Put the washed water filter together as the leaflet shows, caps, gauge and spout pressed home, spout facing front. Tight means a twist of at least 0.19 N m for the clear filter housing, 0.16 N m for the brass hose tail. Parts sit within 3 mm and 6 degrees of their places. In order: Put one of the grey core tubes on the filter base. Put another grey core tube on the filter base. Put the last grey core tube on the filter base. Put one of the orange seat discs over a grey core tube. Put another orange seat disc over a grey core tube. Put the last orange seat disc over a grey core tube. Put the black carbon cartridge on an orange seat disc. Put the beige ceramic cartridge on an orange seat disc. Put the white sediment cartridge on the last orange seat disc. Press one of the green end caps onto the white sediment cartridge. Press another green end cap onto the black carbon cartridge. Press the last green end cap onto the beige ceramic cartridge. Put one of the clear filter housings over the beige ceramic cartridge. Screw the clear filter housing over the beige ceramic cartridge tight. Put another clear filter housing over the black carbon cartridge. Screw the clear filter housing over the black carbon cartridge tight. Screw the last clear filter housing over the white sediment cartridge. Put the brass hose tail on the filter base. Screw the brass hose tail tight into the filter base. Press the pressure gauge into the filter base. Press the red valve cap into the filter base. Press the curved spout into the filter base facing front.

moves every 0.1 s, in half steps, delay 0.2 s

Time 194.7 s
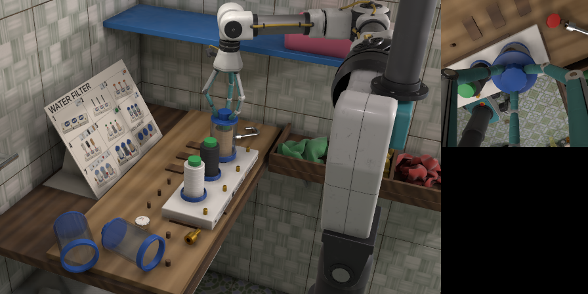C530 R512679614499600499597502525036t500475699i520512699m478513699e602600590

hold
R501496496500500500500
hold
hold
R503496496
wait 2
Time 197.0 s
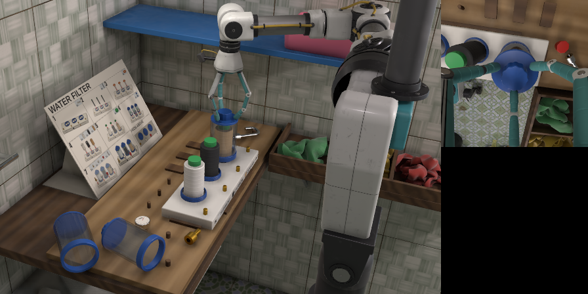C530 R512680613499600499553502585054t500467699i531519700m472516699e602600590

R501498496502366500500i498498500
R501498496502366500500
R500496498502366500500
R500496498502364502500
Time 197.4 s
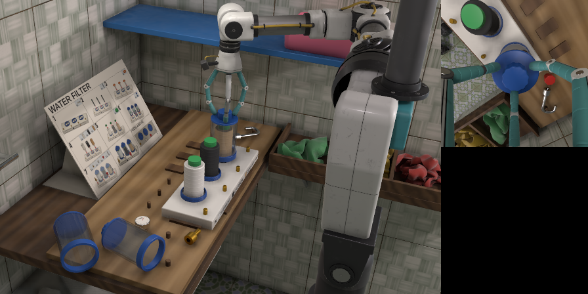C530 R512680613499600499477501597053t500467699i529517700m472516699e602600590

R501496496502364502500
R501496496502364500500
R501496496502366500500
R501496496500366500500
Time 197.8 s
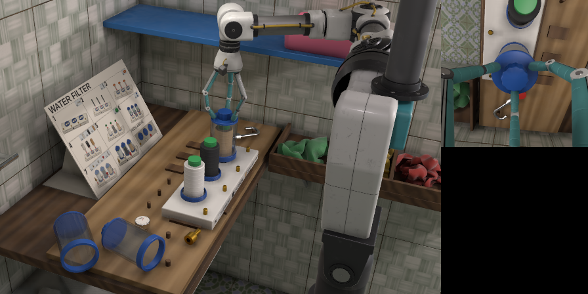C530 R512680613499600499415500552053t500467699i529517700m472517699e602600590

R501496496500366500500
R501496496502366500500
R501498496502366500500e495496503
R501498496502366500500
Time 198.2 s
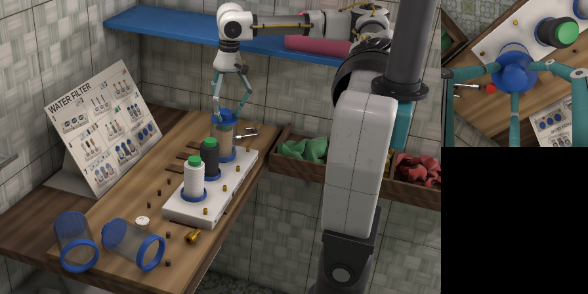C530 R512679613500600499403499476053t500467699i529517700m472517699e602601590

R500496498500366500500
R500496498500374500500
R501496496500390500500
R501496496502426500500
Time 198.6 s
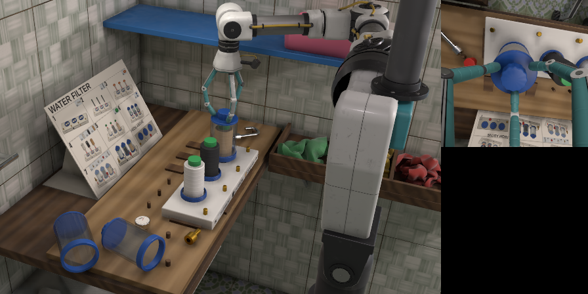C530 R512679613500600499448499415053t500467699i529517700m472517699e601600590

hold
hold
R500496498500498500500
hold
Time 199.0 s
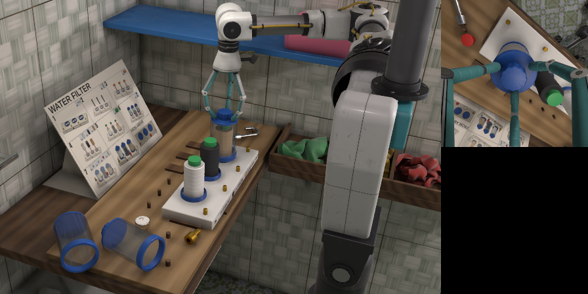C530 R512679613500600500478500403053t500467699i529517700m472517699e601600590

hold
R501498496t500499501i499500500
Rt500504501i495497500m504497501
Rm504497500
Rt500506500i495497500m504497500
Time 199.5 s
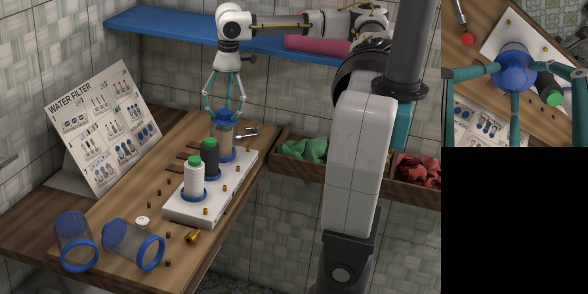C530 R512679613500600500478500403053t500467700i528516700m472517699e601600590

Rt500506500i495497500m505497500
Rt500506500i495497500
Rt500500499i499500500m501500500
Rt500512496i486492495m513492495
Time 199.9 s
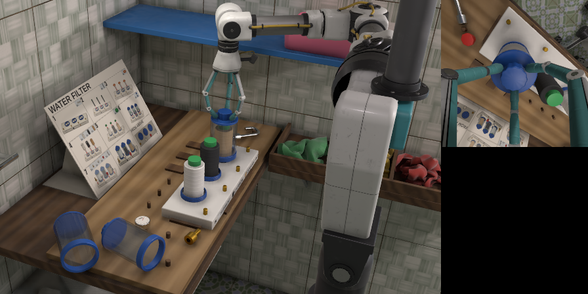C530 R512679613500600500478500403040t500473700i523513700m477513700e601600590

Rt500523492i473484489m526485489
Rt500530490i465479484m535480485
hold
R501494496500530500500
R503496496500574500500m533480486
R503496496500616500500
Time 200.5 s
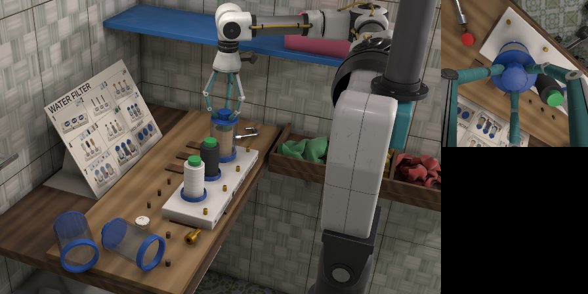C530 R512680613500600500477500403036t500475699i521513699m479513699e601600590

R503496496500636500500
R503496496500642500500
R503496496500644500500
R503496494500644500500
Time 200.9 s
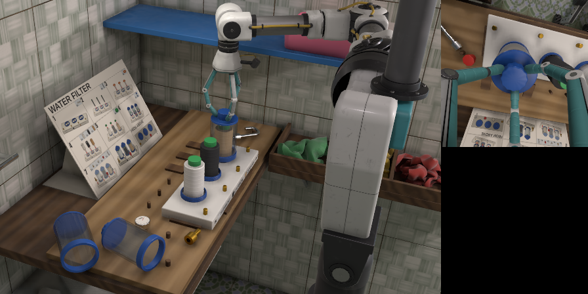C530 R512680613500600499423500436036t500475699i521513699m479513699e601600590

R501496494500644500500
R501496494500644500500
R501496494500644500500
R501496494500644500500
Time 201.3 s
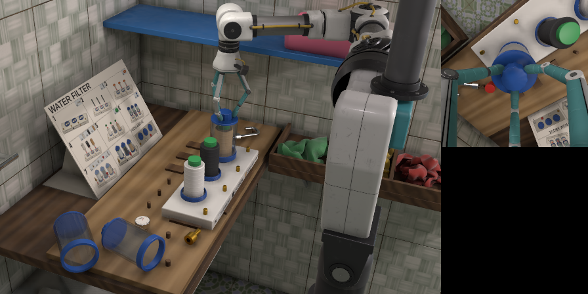C530 R512680613499600499401500514036t500475699i521513699m479513699e602600590

R501496494500644500500
R501496496500644500500
R501496496500644500500t500527491i466477484m533479485e500496502
R501496496500646500500
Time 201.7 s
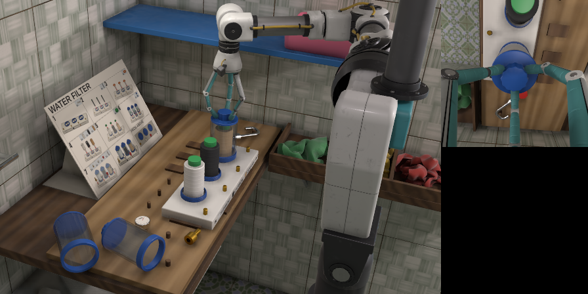C530 R512680613499600500445500584036t500475699i521513699m479513699e602601590

R501496494500646500500
R501496494500644500500
R501496494500644500500
R501496496500644500500
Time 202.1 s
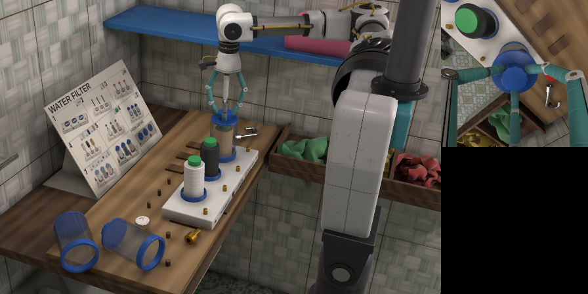C530 R512680613500600500527500596036t500475699i521513699m479513699e602600590

R501496496500644500500
R501496496500616500500
R501496496500570500500
hold
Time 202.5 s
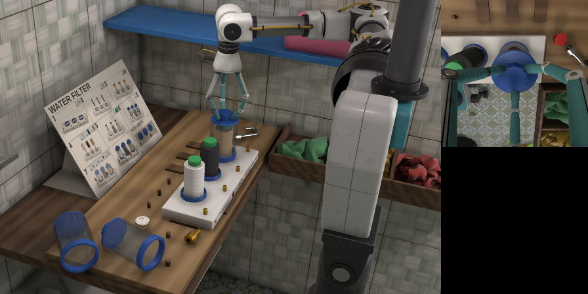C530 R512680613500600500589499545036t500475699i522512699m480513699e601601590

hold
Ri465479484m532478485
hold
hold
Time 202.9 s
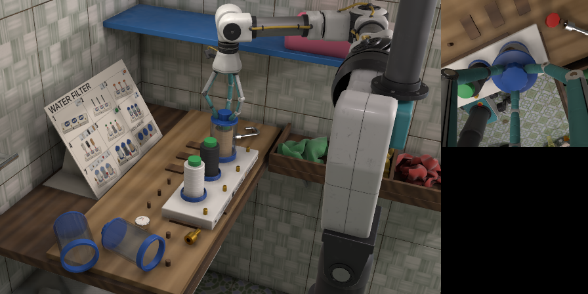C530 R512680613501600500597499526036t500475699i521512699m480513699e601601590

Rt500525492i467479485m530479486
Rt500512497i484490495m515490495
R501494496500502502500t500499500i500500501m500500501
Ri501500500m499501500
R501496496500500500500t500499500i501501500m499501500
R501498496500498500500t500498500i501501499m499500499
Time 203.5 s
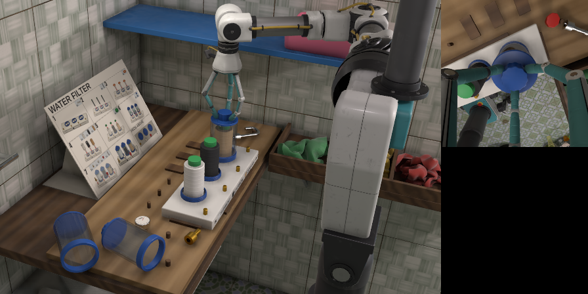C530 R512680613500600500597500525039t500474699i523514700m478514700e602600590

R501498496500490500500t500497500i502501500m498501500
R503496496500452500500t500495500i505502499m495502500
R503496496500408500500m495502500
R502496498500376500500i503501500
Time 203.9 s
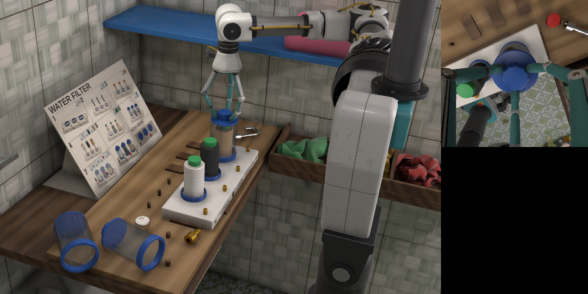C530 R512680613500600500596500529045t500471699i525515700m477515699e601601590

R500496498500364500500
R500496498500362500500
R501498496500360500500i499500500
R503498496500360500500t500500501
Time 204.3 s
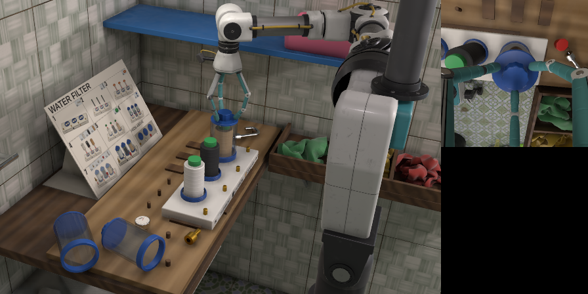C530 R512680613500600500555500583053t500468699i529517700m472517699e601601590

R503498496500360500500e502492502
R502496498500360502500
R500496498500360502500
R500498498500358500500
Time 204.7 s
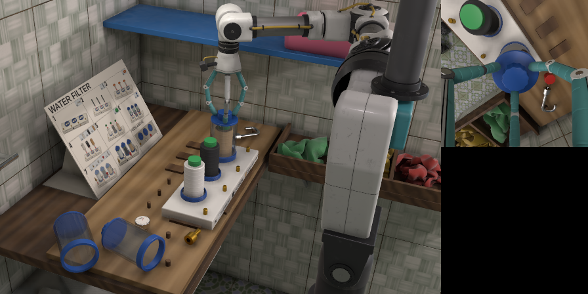C530 R512680613500600500477500597052t500467700i528517700m472517699e602600590

R501498496500358500500
R501498496500358500500
R501496496500360500500
R502496498502360500500
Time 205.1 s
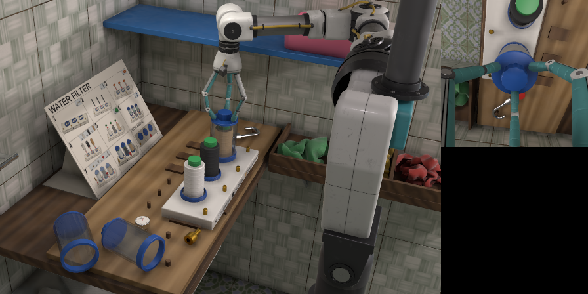C530 R512680613500600499413500549052t500468700i528517700m472517699e602600590

R500496498502360500500
R501498496500360500500
R501498496500360500500
R501496496500360500500
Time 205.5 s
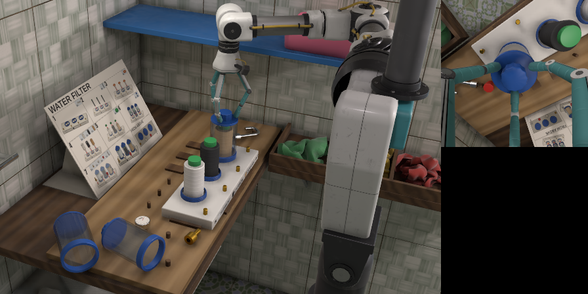C530 R512680613500600500405500469052t500468700i528517700m472517699e601600590

R500496498500360500500
R501496496500358500500
R503498496500366500500
R503498496502404500500
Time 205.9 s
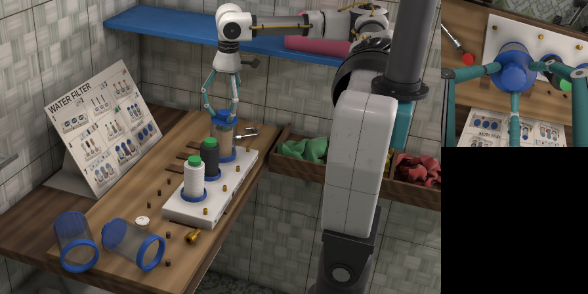C530 R512680613500600499458499409052t500468700i528517700m472517699e601601590

hold
hold
R500496498
R500496498500500500500
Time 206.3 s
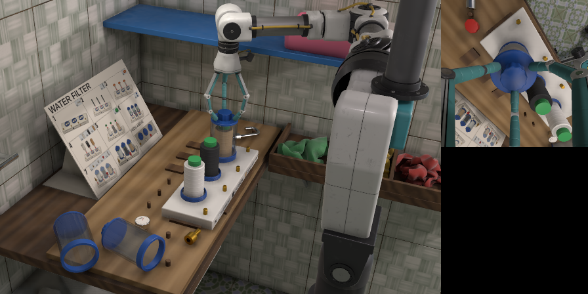C530 R512680613500600500509500400052t500468700i528517700m472517699e601601590

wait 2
Rt500506500i496497500m504497500
hold
Rt500506500i496497500
Rt500501499i496498500m504498500
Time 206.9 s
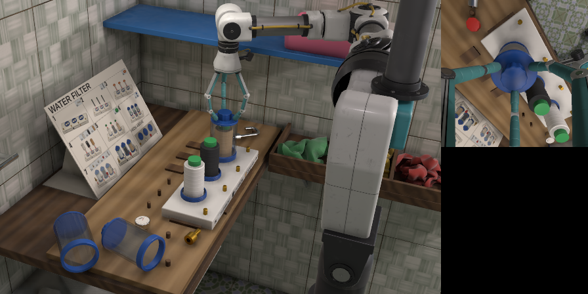C530 R512680613500600500509500400047t500471700i526515700m474515699e601601590

Ri496498500m504498500
Ri496498500
Rt500506499i494497498m505497499
Rt500517496i481489494m518489494
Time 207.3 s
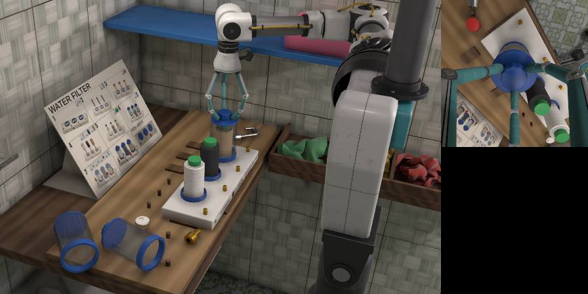C530 R512680613500600500509500400037t500474699i521512699m478513699e601601590

Rt500527491i469483487m530482487
Rt500528490i466481485m534480485
R501496496500524500500
R501496496500568500500t500526491i467480485
R501496496500608500500
R501496496500632500500i467481485
R501496496500638500500
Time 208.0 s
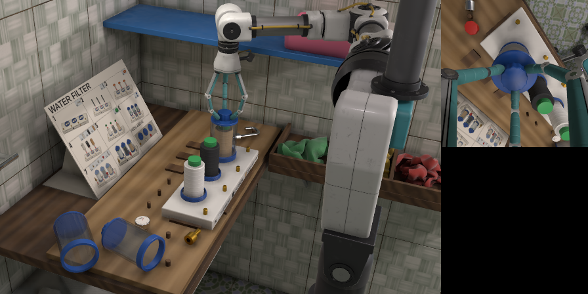C530 R512680613501600500488500401036t500475698i521512699m479514699e601601590

R501496496500640500500e500496502
R501496496500642500500m532478485
R501496496500642500500
R501496496500642500500
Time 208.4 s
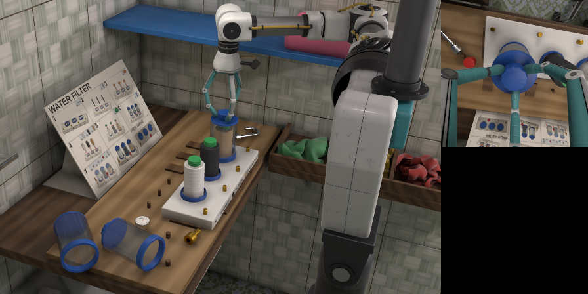C530 R512680613500600499420500440036t500475698i521512699m479514699e601600590

R503496496500640500500
R503496496500640500500
R503496496500640500500
R503496496500642500500
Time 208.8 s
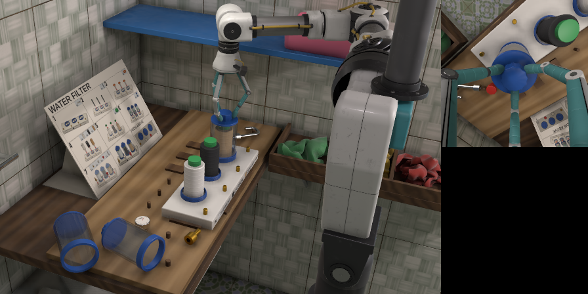C530 R512680613499600499402500518036t500475698i521512699m479513699e602600590

R503496496500642498500
R503496496500642500500
R501496496500640500500
R503496494500640500500
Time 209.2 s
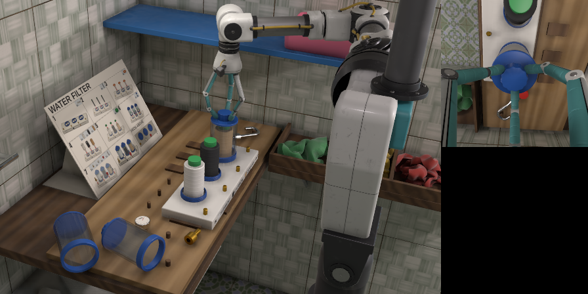C530 R512680613500600500447500585036t500475698i521512699m479514699e602601590

R503496494500640500500
R501496494500642500500e500496502
R501496494500642500500
R501496494500642500500t500525492i466481485m531477485
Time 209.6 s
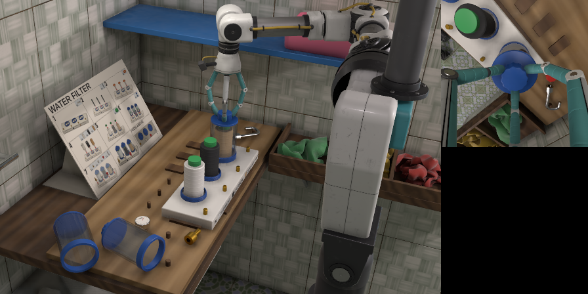C530 R512680613500600500526500597036t500475698i521512699m479514699e602601590

R501496496500640500500
R501496494500616500500
R501496494500572500500
hold
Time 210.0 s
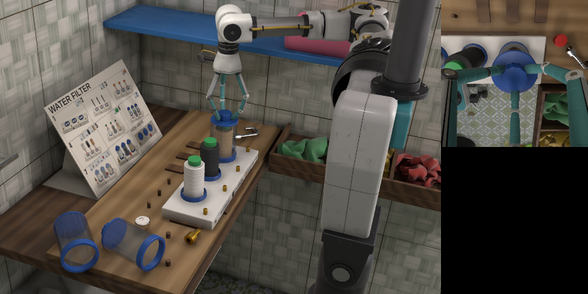C530 R512680613500600501588499547036t500475698i521512699m479513699e601600590

hold
R501496494500502502500
hold
hold
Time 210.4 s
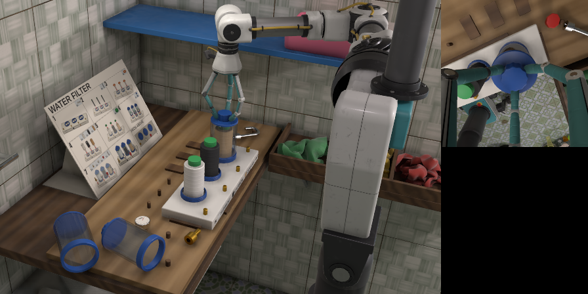C530 R512681613501600501597499526036t500475698i521512699m479513699e601601590

hold
Rt500519495i474486490m524482490
R501496494500500500500t500506499i491495498m508494498
Rt500499500i501500500m499500500
R501496494500498500500t500499500i501501500m499501500
Rt500499500i501501500m498501500
R501496496500488500500t500498500i501501500m498501500
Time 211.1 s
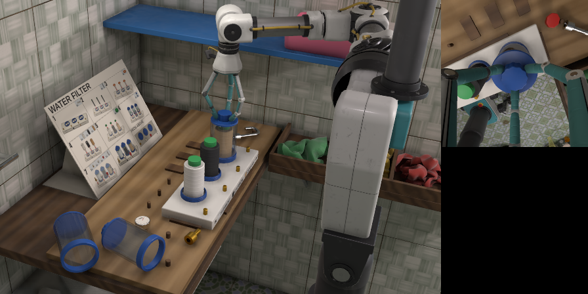C530 R512680613500600501597500525040t500473699i523513699m478514699e602600590

R501496496500452500500t500495500i504502500m496502500
R500498498500408500500t500495500i504503499m496502500
R502498498500376500500i503502499
R502498498500364500500i501501500m498500500
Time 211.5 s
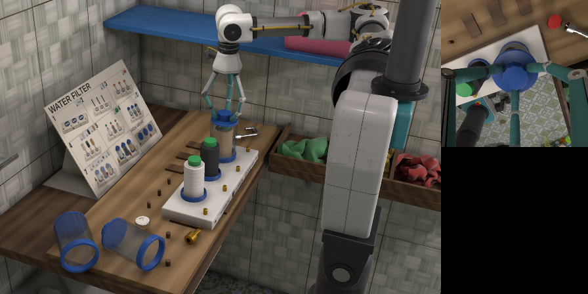C530 R512680613500600500592500540048t500469699i526515700m475516699e602600590

R502496498500362500500t500500501
R500496498500360500500
R500496498500360500500
R501498496500358500500
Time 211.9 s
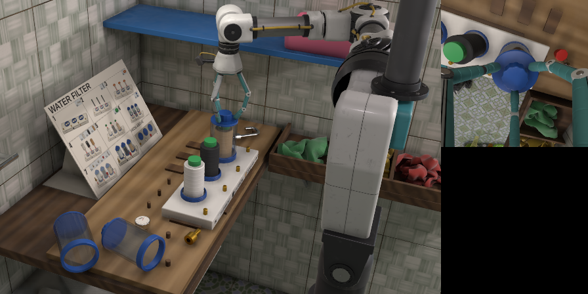C530 R512680613500600500537500593052t500467699i528517699m472516699e602601590

R501498496500360500500
R503496496500360500500
R502496498500360500500
R502496498500360500500e500494502
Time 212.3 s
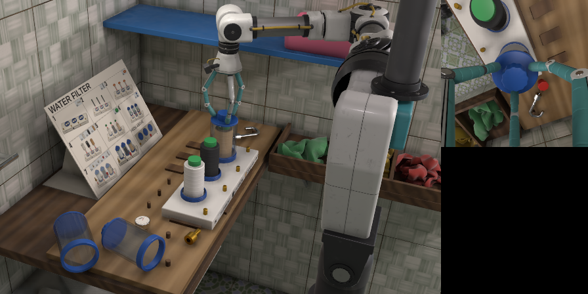C530 R512680613500600500457500590052t500468700i528517699m472516699e602601590

R500498498500358500500
R501496496500358500500
R501498496500360500500
R501498496500360500500
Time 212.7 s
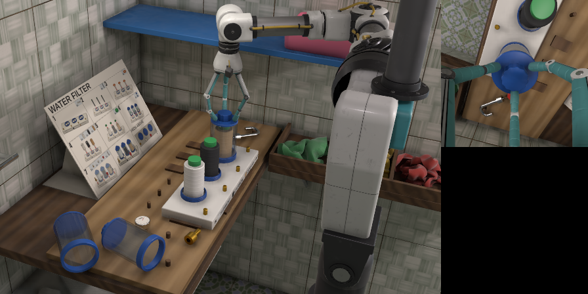C530 R512680613500600500404500529052t500468700i528517699m472516699e601600590

R501498496500360500500
R501496496500360500500
R501496496500360500500
R500496498500360500500
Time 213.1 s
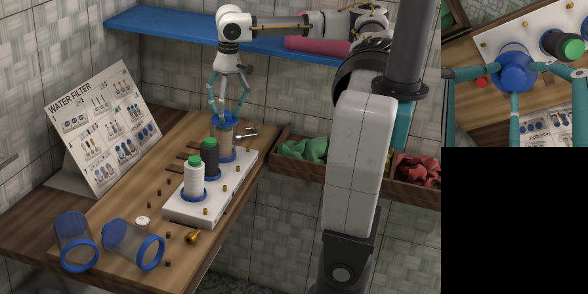C530 R512680613500600499413500450052t500468700i528517699m472516699e601600590

R500498498502358500500
R500498498502366500500
R503496496500404500500
R503496496500450500500
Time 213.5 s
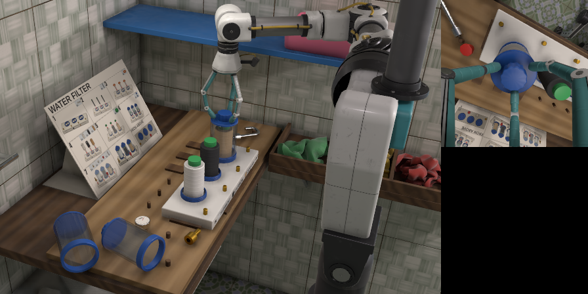C530 R512680613501600500478500402052t500468700i528517699m472516699e601601590

hold
hold
hold
Rt500503499i498499500m502499500
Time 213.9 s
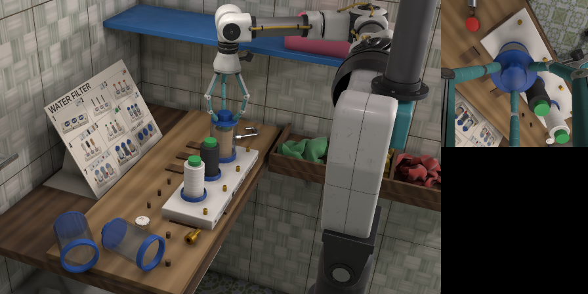C530 R512680613501600500510500400052t500468700i528517699m472516699e601601590

Rt500506499i496498500m504498500
Rt500505500i496498500
Rt500504500i496498500m504498500
Rt500498500i496497500m503498500
Rt500498500i496497500m503498500
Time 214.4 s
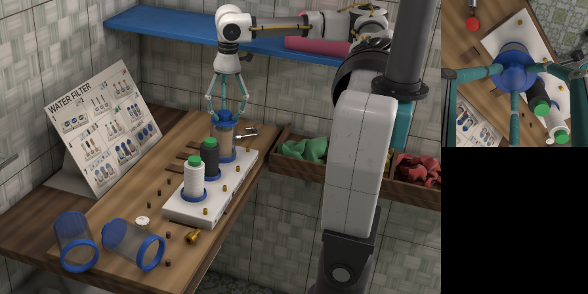C530 R512680613501600500510500400043t500472699i524514699m476514699e601601590

Ri496497500m499500500
Rt500510498i489494497m511493497
Rt500521494i476487491m524486491
Rt500529491i466480485m534481486
R500496498500506500500t500527491i467480485
R501496496500546500500m533481486
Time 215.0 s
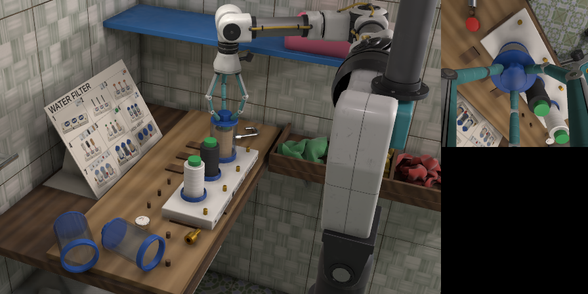C530 R512680613501600500510500400037t500474698i520513699m479512699e601601590

R501496496500590500500
R501496496500624500500t500525492
R503496496500636500500
R503496496502640500500
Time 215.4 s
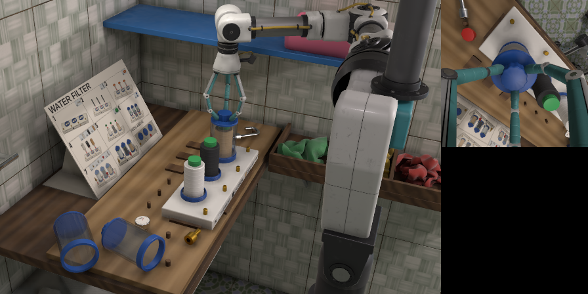C530 R512681613501600499469500405036t500474698i521512699m479513699e601601590

R503496496502640500500e502492502
R503496496500642500500
R503496496500642500500
R503496496500642500500
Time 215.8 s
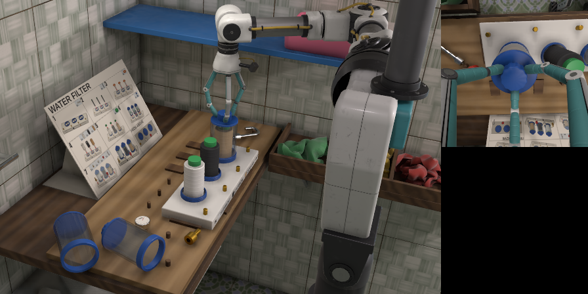C530 R512681613500600500410500457036t500474698i521512699m479513699e601600590

R503496496500640500500
R503496496500640500500
R503496494500640500500
R503496494500642500500
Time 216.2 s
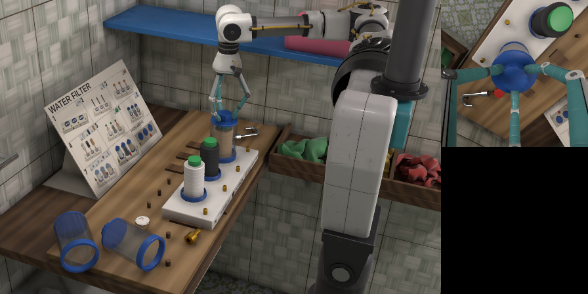C530 R512681613500600500407500538036t500475698i521513699m479513699e602600590

R503496494500642500500
R503496494500642500500
R501496494500640500500
R501496494500640500500
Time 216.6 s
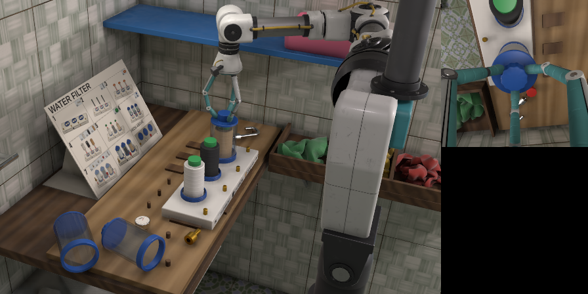C530 R512681613499600500465500594036t500475698i521513699m479513699e602600590

R501496494500640500500
R501496494500642500500
R501496494500642500500
R501496494500642500500
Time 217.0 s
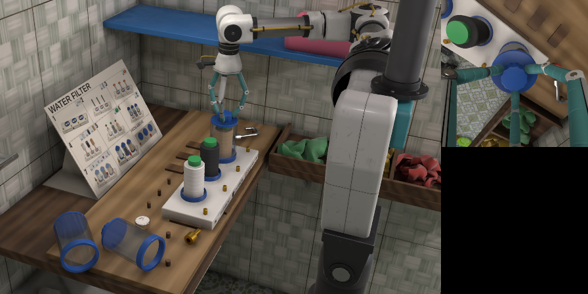C530 R512681613500600501545500589036t500475698i521513699m480513699e602601590

R501496494500634500500
R501496496500596502500
Ri466482485
hold
